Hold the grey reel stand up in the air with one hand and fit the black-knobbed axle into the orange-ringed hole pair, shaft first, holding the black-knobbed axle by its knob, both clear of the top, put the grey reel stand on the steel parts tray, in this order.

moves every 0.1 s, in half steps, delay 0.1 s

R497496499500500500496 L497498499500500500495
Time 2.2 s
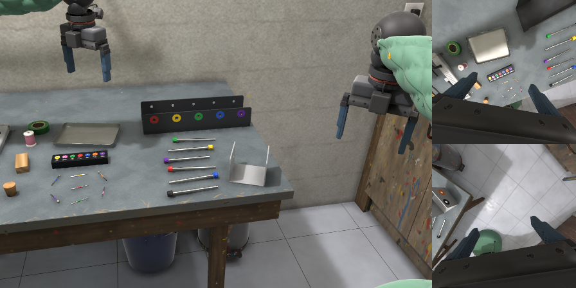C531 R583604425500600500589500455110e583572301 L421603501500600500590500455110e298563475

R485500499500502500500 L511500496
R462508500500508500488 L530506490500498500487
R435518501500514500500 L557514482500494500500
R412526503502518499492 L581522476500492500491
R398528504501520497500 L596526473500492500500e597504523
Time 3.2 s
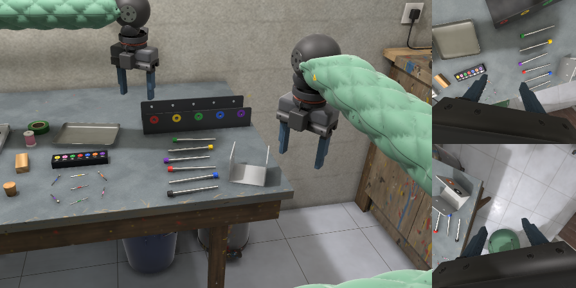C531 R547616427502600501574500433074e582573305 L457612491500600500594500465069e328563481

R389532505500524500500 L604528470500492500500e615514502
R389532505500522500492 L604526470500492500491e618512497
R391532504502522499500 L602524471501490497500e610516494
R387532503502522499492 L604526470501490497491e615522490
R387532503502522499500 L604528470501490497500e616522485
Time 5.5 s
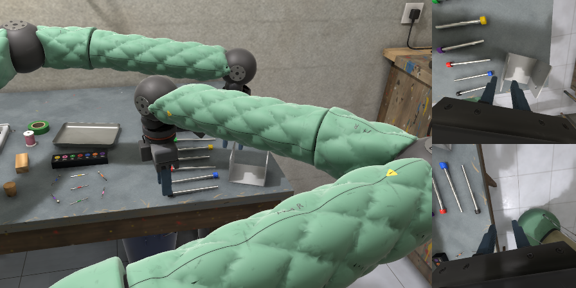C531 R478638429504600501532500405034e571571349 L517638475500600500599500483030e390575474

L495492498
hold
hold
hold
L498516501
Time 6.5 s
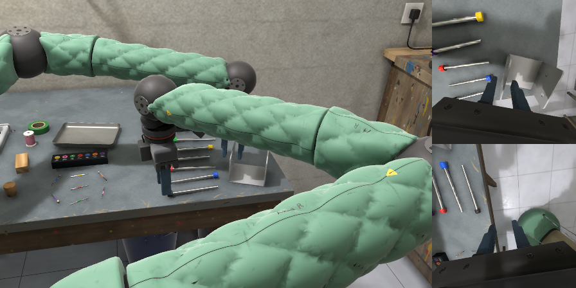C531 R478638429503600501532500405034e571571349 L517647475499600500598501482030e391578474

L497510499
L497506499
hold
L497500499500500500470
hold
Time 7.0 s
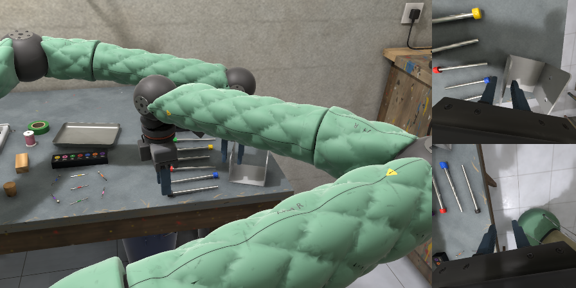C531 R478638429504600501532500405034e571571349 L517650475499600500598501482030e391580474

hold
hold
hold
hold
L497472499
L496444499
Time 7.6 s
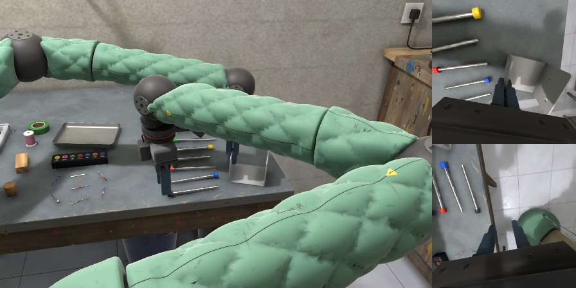C531 R478638429504600501532500405034e571571349 L517650475500600500598500482003e391580474

L496408501e508466493
R496496499 L491392503501504497500e498456494
R494506515 L469392519501516496500e476460504
R495518534 L440414536501528496500e448476516
R494532555 L415446553501540496500e428492525
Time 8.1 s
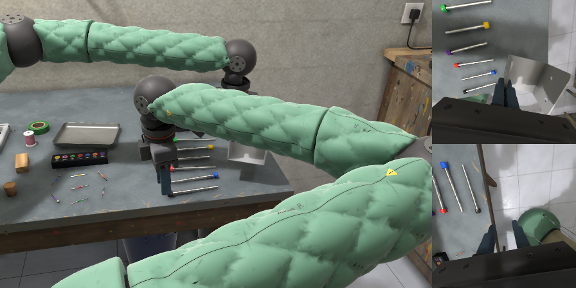C531 R477638430503600501533500405034e571571350 L515630477499600501597501477003e388570474

R494538568 L404470559501546497500e418506526
R494536563 L400480560501550497500e414514526
R495530553 L398480561501550497500e409516523
R495518535 L400480558501550496500e409512519
R495512523 L400480558501550496500e412516516
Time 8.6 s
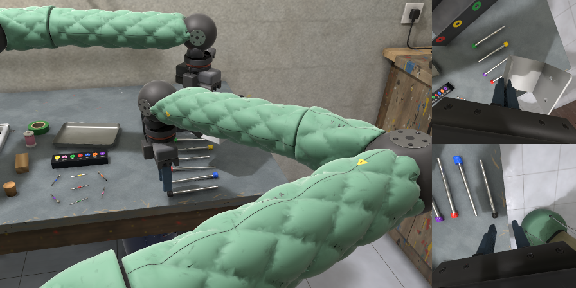C531 R476648445503600500532499405034e566576361 L491622491501600501580500440003e364568481

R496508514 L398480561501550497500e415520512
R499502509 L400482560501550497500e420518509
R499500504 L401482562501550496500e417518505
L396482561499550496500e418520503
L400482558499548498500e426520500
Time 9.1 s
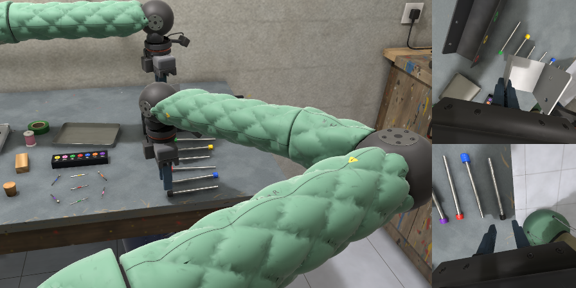C531 R476650449504600501533499405034e565577363 L466619507504600501546499411003e339570483

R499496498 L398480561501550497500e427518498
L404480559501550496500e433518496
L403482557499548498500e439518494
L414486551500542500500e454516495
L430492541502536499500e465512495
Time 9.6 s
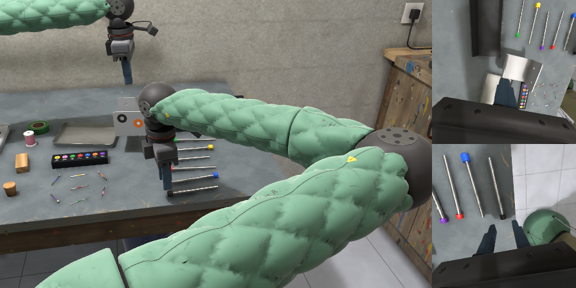C531 R476650449504600501532499405034e565577363 L440615522506600499503499400000e317572481

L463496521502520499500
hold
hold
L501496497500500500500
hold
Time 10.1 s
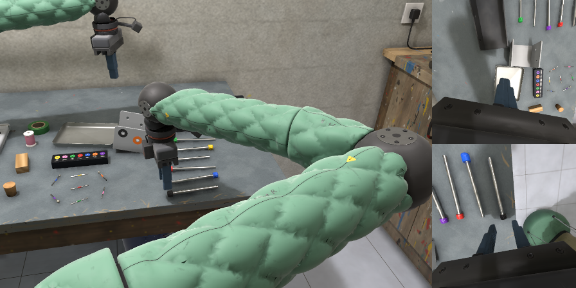C531 R476650449504600501532499405034e565577363 L431614528507600499487500401000e311573480

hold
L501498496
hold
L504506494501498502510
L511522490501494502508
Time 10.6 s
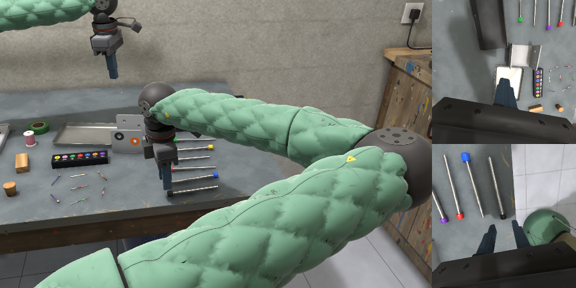C531 R476650449504600501532499405034e565577363 L431614528507600499487500401000e311573480

L520546485501490504518
L529566479500486506500
L533576478501484508526e549528513
L531570479500484506500e544524510
L523554481501488504515
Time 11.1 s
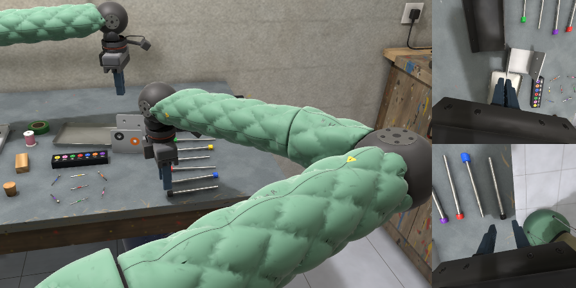C531 R476650449504600501532499405034e565577363 L436628524503600499496499400015e316578482

L516538484501492504500
L511522490501494502500
L506512494
L503504497
R499498498
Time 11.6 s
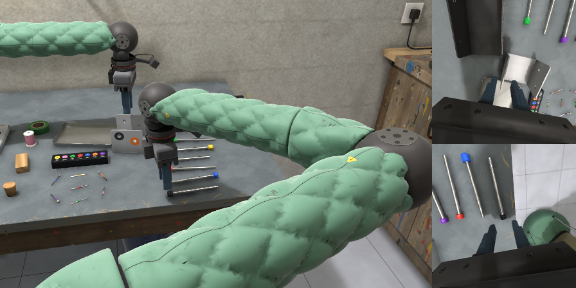C531 R476650449504600501532499405034e565577363 L440638522500600500504500400030e319581483

hold
hold
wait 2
R502518499 L499514498501500502500
R504538501 L499532498
R506546500500502500500 L500544500
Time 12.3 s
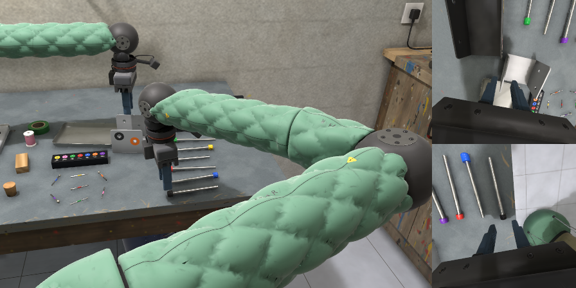C531 R476651449504600501532499405034e565578363 L440639522500600500504500400030e320581483

R504536499 L500542500
R501522497 L499534498e511518502
R499510498 L499522496
L499510496
R499500496 L499506498
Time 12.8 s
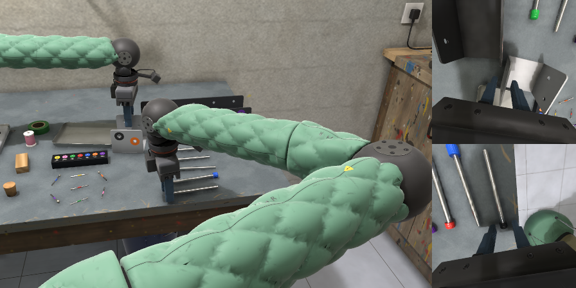C531 R477660450504600501532499405034e565583364 L440649522499600500504500400030e320585483

L499502498
hold
R499496498502500499466 L499498498500500500471
hold
L501496497
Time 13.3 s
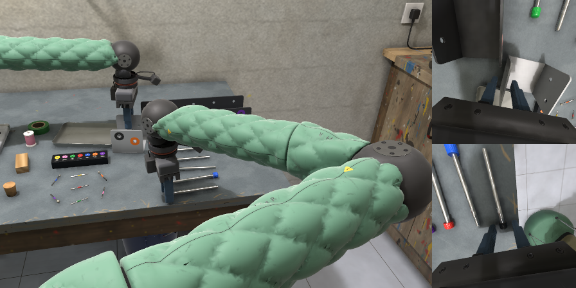C531 R477660450504600501532500405028e565583364 L440650522499600500504500400030e320586483

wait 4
L499496498
hold
hold
hold
R501498497
hold
R501498497
hold
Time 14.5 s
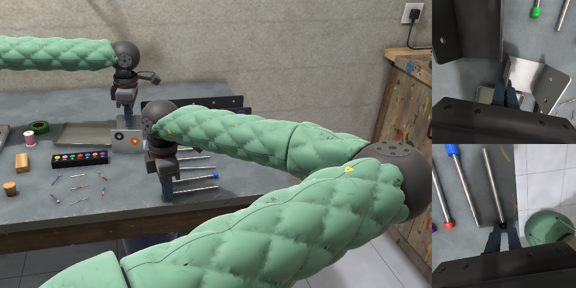C531 R477660450504600501532500405015e565583364 L440650522499600500504500400003e320586483

hold
R501476497 L499472498
R499450498 L499446498
R497420499501498502500e496464499 L499410498
R491404499501494502500 L496388499499502498500e510462499
R470402504503484503500 L484378508499510496500e496458495
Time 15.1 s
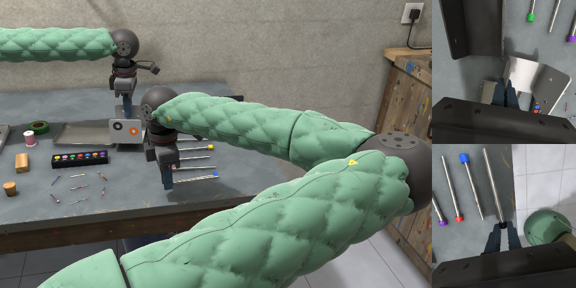C531 R477649450503600501533500405015e565578363 L440639522499600501503501400003e320583483

R442414510506470504500 L469390519498518494500e490468495
R419432516509458507500 L457414528498524494500e481482494
R403444521511450509500 L455432530499524492500e477494495
R397452519512444511500 L462454524498520494500e484498497
R394452518512444511500 L476466515499514496500
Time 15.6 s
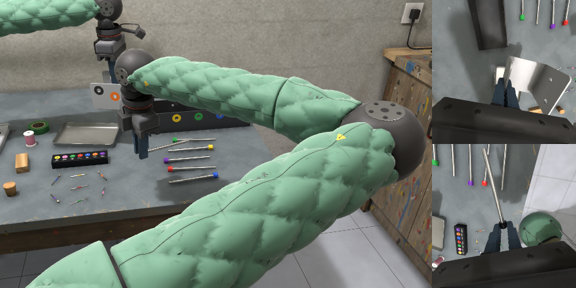C531 R458631453496600508561509422015e560570369 L431617528505600500486501401003e313574481

R398454516513446512500 L487478506499508498500
R396452517513444512500 L494482502499504498500
R397452515512446511500
R402454515512448511500 L499492498
R421462521510458509500e459514548 L499494496498500501500
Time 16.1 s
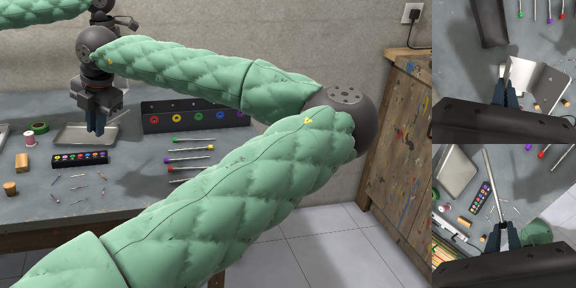C531 R432619458481597513589522461015e550570383 L428614530506600499481501402003e310573480

R443470526507468508500e465514540 L501494496
R473482526504482505500
R496492525
R504498518
R503496509502500499500
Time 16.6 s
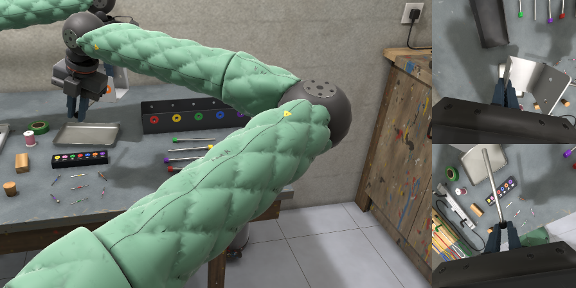C531 R422615465474596512594528480015e542571391 L428614530506600499480500402003e310573480

R501496502
hold
hold
hold
hold
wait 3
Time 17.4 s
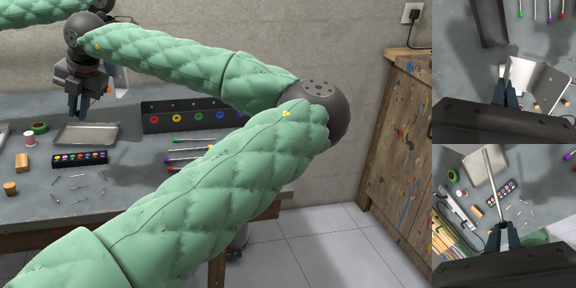C531 R422615466475596513594527481015e542571391 L428614530506600499481500402003e310573480

hold
R501496496 L502492495
hold
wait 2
R500498500503500509500 L501496497495502493500
R501498502505500521500 L503498497494502483500
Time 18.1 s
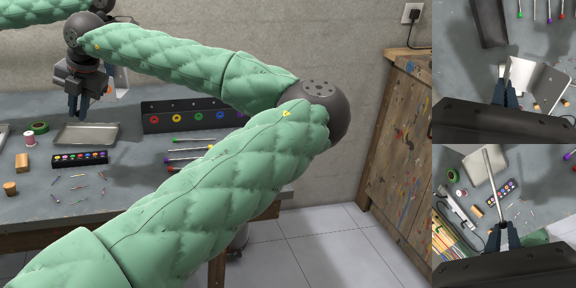C531 R422615466474596513594528481015e542571391 L428614530506600499480500402003e310573480

R501498504507500533500 L501500497495500479500
R499496504509500544500 L501498496495500480500
R499496504511502549500 L501496496495500485500
R502496506511502551500e540608456 L502494495496500489500
R502496506511500551500 L501494497497500492500
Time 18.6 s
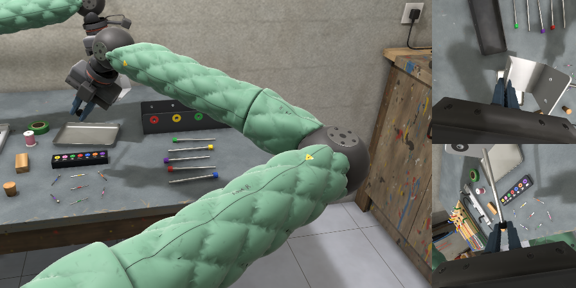C531 R422615468444581519579559483015e551588384 L429615530522597496480500402003e304578479

R500494506511500549500
R499496504508500542500 L499496498497500497500
R501494504507502533500
R502496506506500523500
R503496508505500515500 L499492496
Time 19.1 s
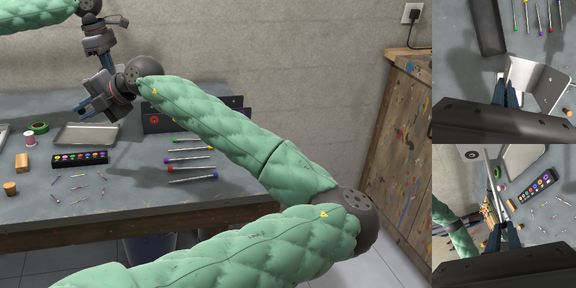C531 R422614470420554525553584488015e557612374 L429615530525597495480500402003e302580479

R502496506503500508500
R501496504
hold
R500496500
hold
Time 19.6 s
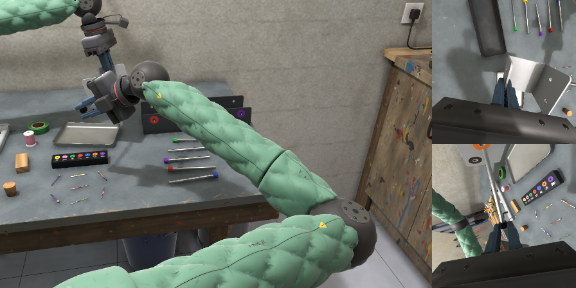C531 R422614471417550525549587489015e557617373 L429615530525597495480500402003e302580479

L501492497
hold
hold
L501494496
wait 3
R503496501
R504494505
R503494509
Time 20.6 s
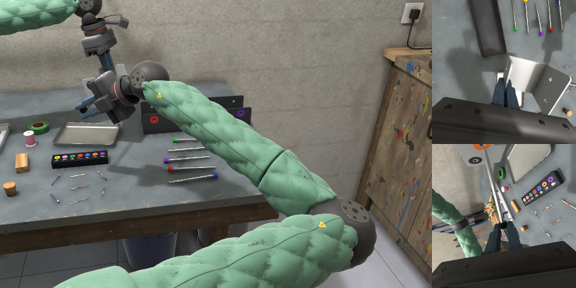C531 R422614472417550525549587489015e556617374 L429615530525597495480500402003e302580479

R503496509
R503498508
R503496503
R502496499
hold
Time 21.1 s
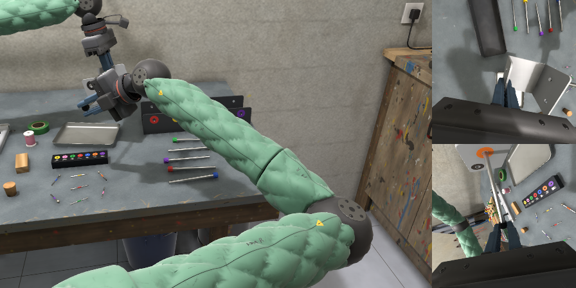C531 R423614474417550525549587489015e556617375 L429615530525597495480500402003e302580479

hold
R503496516
R508496535e486504520
R512498553
R514498559
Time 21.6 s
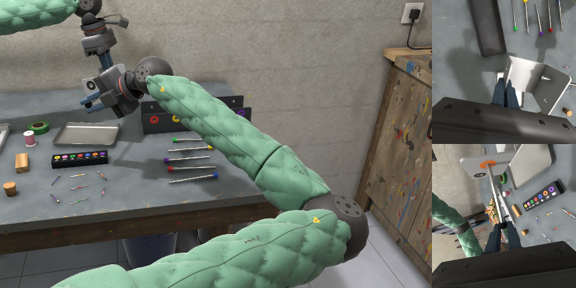C531 R424614479417550525549587489015e554617376 L429615530525597495480500402003e302580479

R513496557502502499500
R513496549
R508494535
R506496523
R505496513
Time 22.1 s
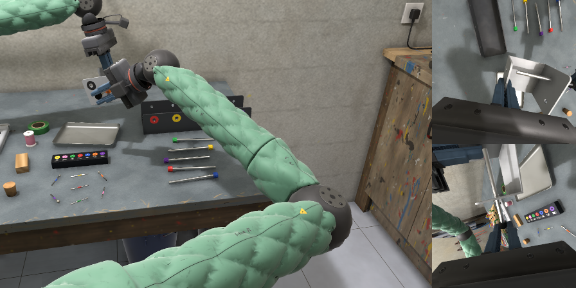C531 R427614492417550526549587489015e549617383 L429615530525597495480500402003e302580479

R502496506
R501496502
hold
R501496497
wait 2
R503496501503498501500
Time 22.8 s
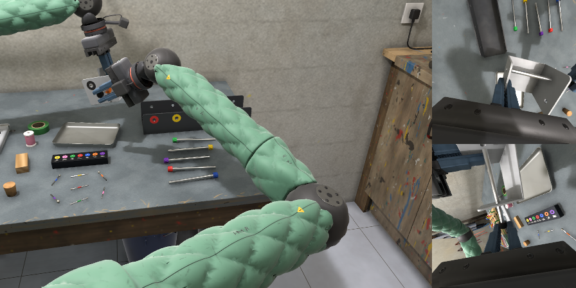C531 R427614494417550526549587489015e548617384 L429615530525597495480500402003e302580479

R505496507
R503496509502498499500
R503496509
R503496508
L501492496
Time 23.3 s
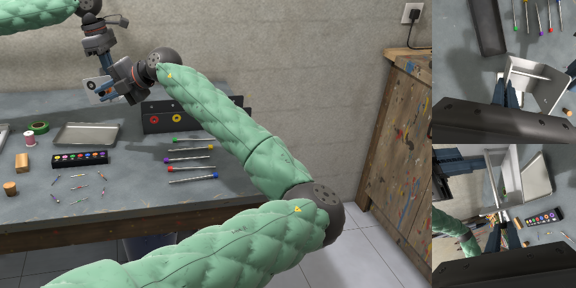C531 R428614497417550525549587491015e547618385 L429615530525597495480500402003e302580479

R503496501
hold
hold
hold
R503496509
R505496520
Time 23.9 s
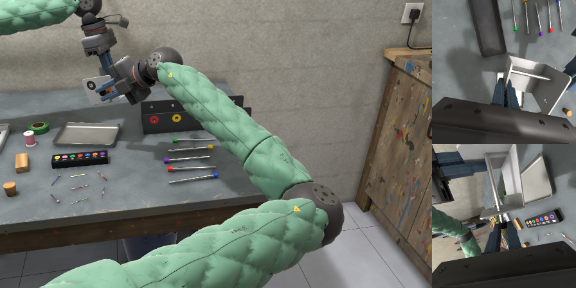C531 R428614497417550525549587491015e547618385 L429615530525597495480500402003e302580479

R505496521
R503496516
R503496509
R501496504
R503496501
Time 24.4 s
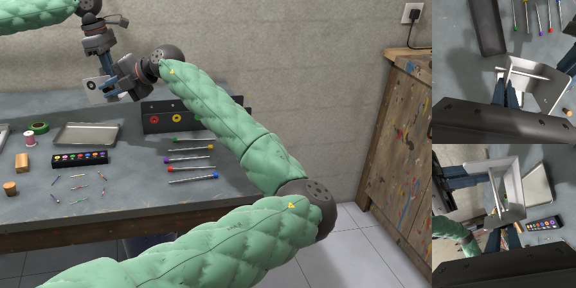C531 R429614502417550525549587491015e544618388 L429615530525597495480500402003e302580479

hold
hold
hold
R501496497500500500519
hold
hold
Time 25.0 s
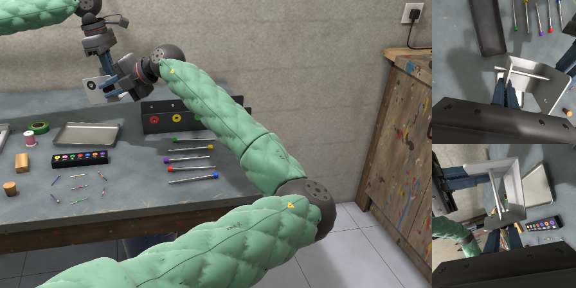C531 R429614503417550525549587491029e544618388 L429615530525597495480500402003e302580479

hold
hold
hold
R512488481
R524480464e522498478
R537472453 Le514500504
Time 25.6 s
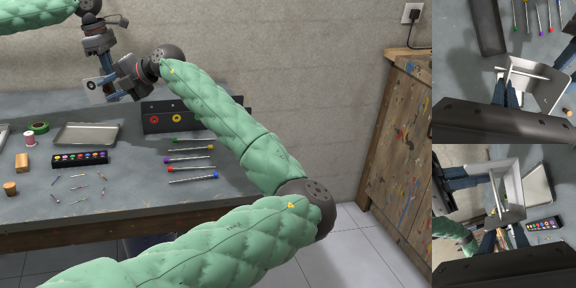C531 R430613502417550525549587491034e545618387 L429615530525597495480500402003e302580479

R537470453 L499494496
R532474464 L478502499500494506500
R524482477 L456516501499488515500
R512488487 L429528503500480525500
R510490492 L412538503502476529500e481498494
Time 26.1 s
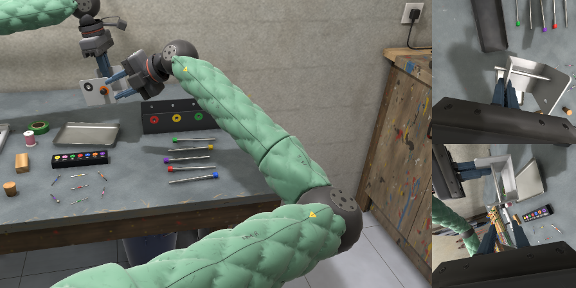C531 R438608493417550525549587491034e553615379 L425617530520598497484500401003e300579478

R504494494 L418552503501478527500e481504494
L435562501499482522500
L461568499499488515500
L487560498
R501496497 L499546496
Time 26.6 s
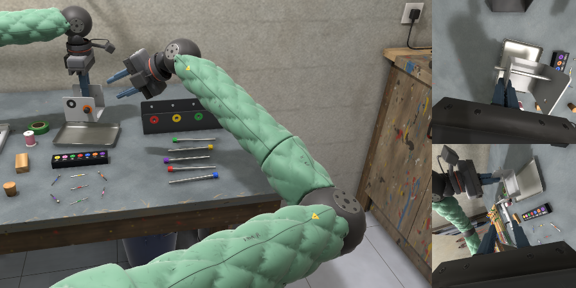C531 R439607492417550525549587491034e553615378 L407632532500600500501500400003e293581476

L501532496
L501514496
L501504496
hold
L501494497
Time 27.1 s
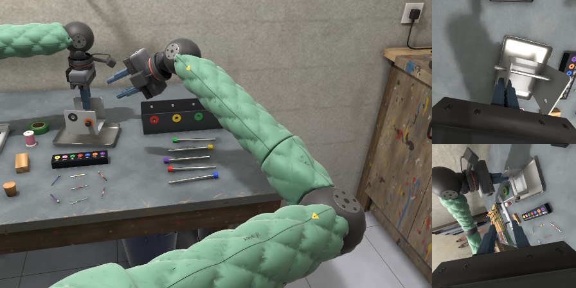C531 R439607492417550525549587491034e553615378 L407641531499600500501500400003e293585476

hold
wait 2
L499510496e512504504
L497526497497498499500
L497530497
L499522498
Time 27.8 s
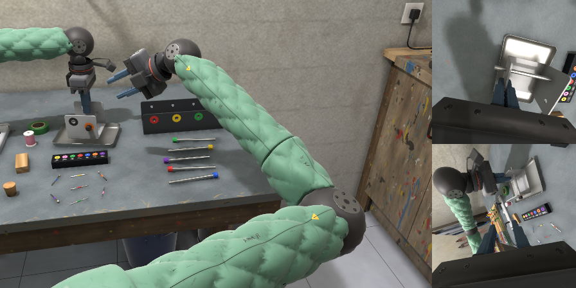C531 R439607492417550525549587491034e553615378 L406646531500600500502500400003e292585476

L499510498
L501502497
L501496496
L501498496500500500527
hold
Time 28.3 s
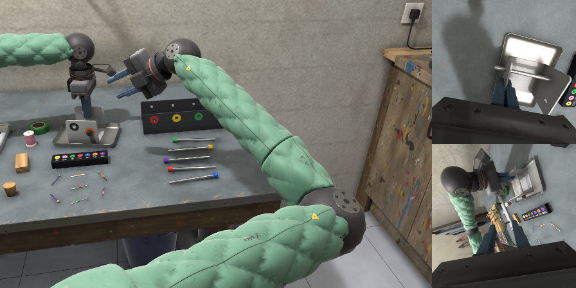C531 R439607492417550525549587491034e553615378 L406649532500600500502500400003e293587476

hold
hold
hold
hold
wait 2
L501474497
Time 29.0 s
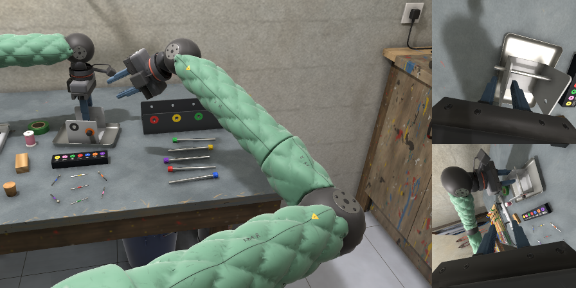C531 R439607492417550525549587491034e553615378 L406649531500600499502499400030e292587476

L501446497
L498418494
L497404491e509466501
L495404487
L495418485
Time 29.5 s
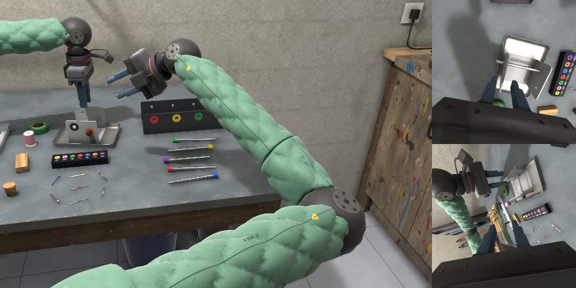C531 R439607492417550525549587491034e553615378 L406636531500600500502500400030e292582475

L493442486
L497456491
L497472492
L500482494
hold
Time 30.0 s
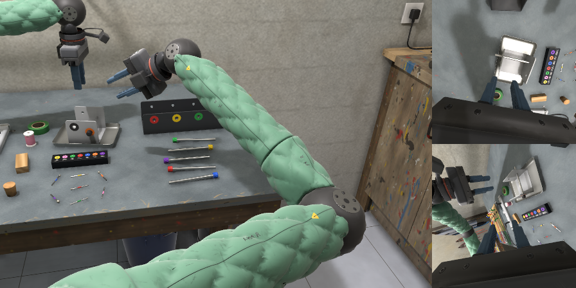C531 R439607492417550525549587491034e553615378 L404622528500600499502499400030e290577474

hold
hold
hold
hold
hold
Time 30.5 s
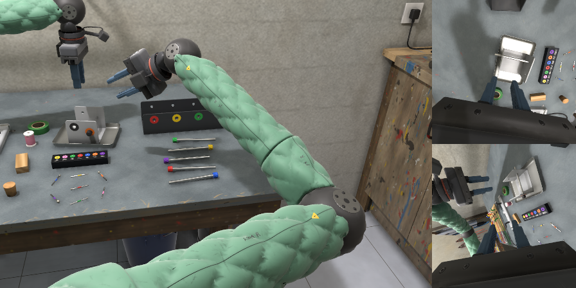C531 R439607492417550525549587491034e553615378 L404621528500600499502499400030e290577474

hold
hold
hold
hold
hold
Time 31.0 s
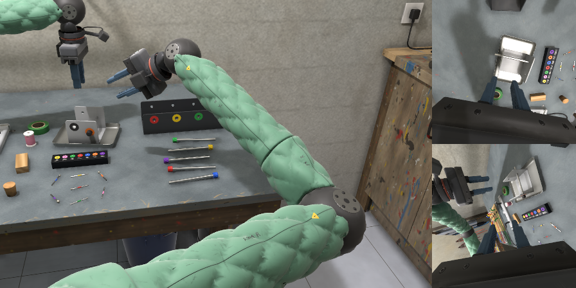C531 R439607492417550525549587491034e553615378 L404621528500600499502499400030e290577474

done
